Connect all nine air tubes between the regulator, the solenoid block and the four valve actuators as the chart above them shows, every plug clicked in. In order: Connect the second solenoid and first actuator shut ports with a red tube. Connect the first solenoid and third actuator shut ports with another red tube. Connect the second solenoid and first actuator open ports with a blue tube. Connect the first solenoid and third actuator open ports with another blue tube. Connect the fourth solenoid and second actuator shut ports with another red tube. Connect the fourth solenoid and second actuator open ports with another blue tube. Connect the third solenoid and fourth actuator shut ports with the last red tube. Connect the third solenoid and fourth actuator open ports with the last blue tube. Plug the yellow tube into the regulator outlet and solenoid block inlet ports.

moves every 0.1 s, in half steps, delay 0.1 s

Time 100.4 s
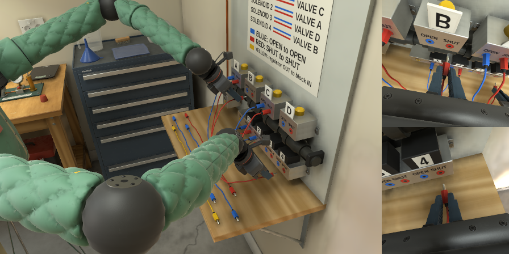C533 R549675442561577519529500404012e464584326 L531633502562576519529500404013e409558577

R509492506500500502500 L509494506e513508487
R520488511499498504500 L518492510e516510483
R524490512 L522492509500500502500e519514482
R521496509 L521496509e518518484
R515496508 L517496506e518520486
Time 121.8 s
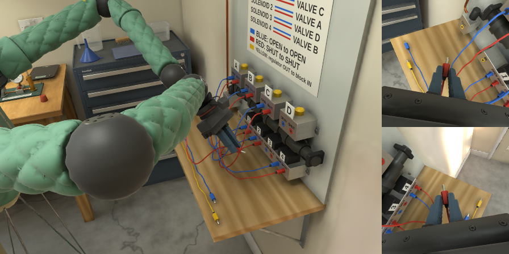C533 R522639431555577468447504416013e462561332 L491645520529576558592496460013e403556583

R527476471500462498500 L538498390497538497500e548512443
R525476471502462499500 L539496392499538498500e546512445
R525478471502464499500 L539498392499538498500e546518443
R528476469502464499500 L541496386497538497500e545516441
R528476469502462499500 L541498386497538497500e543518440
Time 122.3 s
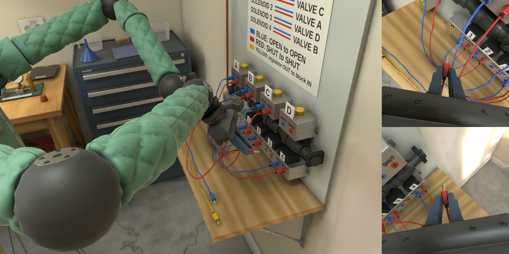C533 R530634423563577489477505403013e454562314 L502645491547577544573493432013e414556569

R528476469502462499500 L540496388497540497500e540520442
R527476473502462500500 L540498390497540497500e538520443
R528478484502462500500 L547508396497538497500e540532442
R531484497502464500500 L556524408497536497500e539544445
R529496525502470500500 L565548441496530499500e537560457
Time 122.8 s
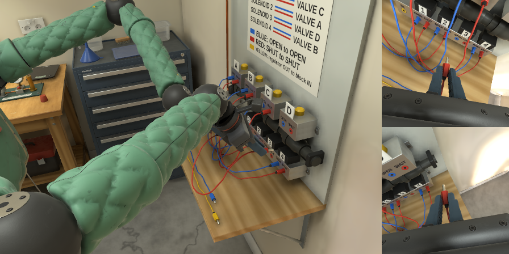C533 R537629416563577512510507401013e445565300 L514647463560576524547491412013e423558555

R525506551500478500500 L571570476496524499500e532570468
R518514572500486498500 L571582504499516498500e525576479
R515516577500490498500 L567584520499512498500e523578481
R514514573500492500500 L562580525500508498500e521576478
R516510563500494500500 L559570522500506500500e520572476
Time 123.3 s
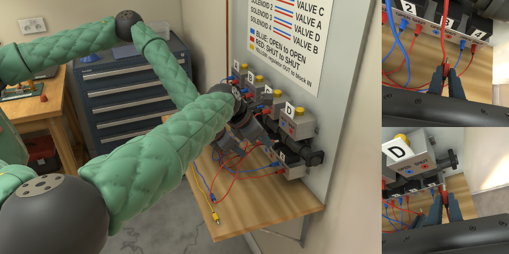C533 R544632431560577522525507404013e451565307 L532666459563576512531490405013e429573548

R522506546 L551546518500504500500e516556477
R529500527 L543520518e510538482
R520496513500498500500 L524500514e508522485
hold
R498496501
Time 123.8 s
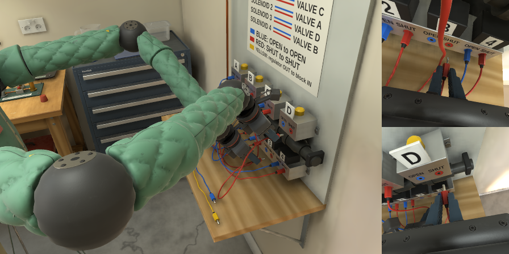C533 R550634439559577523528508404013e456565317 L543675462563577511528490405013e432581545

hold
L500498502
hold
hold
R495496503
